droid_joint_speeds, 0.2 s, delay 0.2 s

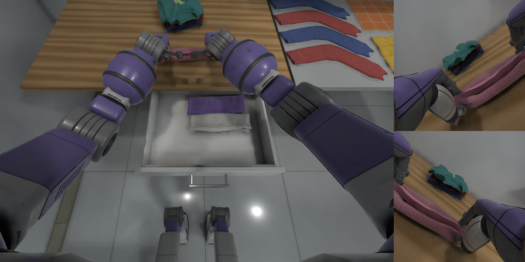R joints 78 8 -54 53 6 -43 48, 722 -49 780, 27 2 -96, 96 5 28, 4, tips 17 40 122, 20 60 125, 4 60 125, -13 55 122. L joints 68 10 -31 63 -1 -47 35, 713 126 780, 27 1 -96, -96 -5 -27, 5, tips 17 -40 122, 21 -60 125, 4 -60 125, -13 -56 122. Torso joints 406. Base. Head 0 66. Camera 153 0 1263, 41 0 -91, 0 -100 0

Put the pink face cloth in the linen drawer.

[-0.01, 0.08, 0.02, 0.25, 0.03, -0.18, -0.02, 1.00, 0.000, 0.009, 0.003, 0.000, 0.000, 0.000, 0.000, 0.000, 0.000, 0.000, 0.000, 0.000, -0.05, 0.06, 0.02, 0.25, 0.02, -0.15, -0.02, 1.00, 0.000, 0.000, 0.000, 0.000, 0.000, 0.000, 0.000, 0.000, 0.000, 0.000, 0.000, 0.000, 0.000, 0.000, 0.000, 0.00, 0.00, 0.00]
